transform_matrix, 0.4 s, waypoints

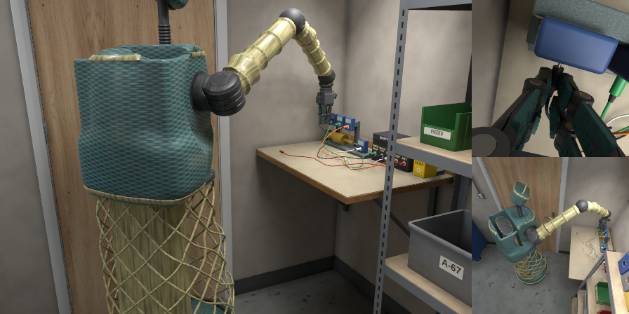R 916 -400 137, -1 0 -100, -69 -72 1, 10. Base. Camera -1252 -855 564, 88 39 -28, 41 -91 -2
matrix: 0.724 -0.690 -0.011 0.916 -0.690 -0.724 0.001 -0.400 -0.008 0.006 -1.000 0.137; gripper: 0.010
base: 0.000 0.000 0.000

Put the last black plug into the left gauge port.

matrix: 0.728 -0.686 -0.002 0.923 -0.686 -0.728 -0.004 -0.406 0.001 0.004 -1.000 0.137; gripper: 0.000
base: 0.000 0.000 -0.001
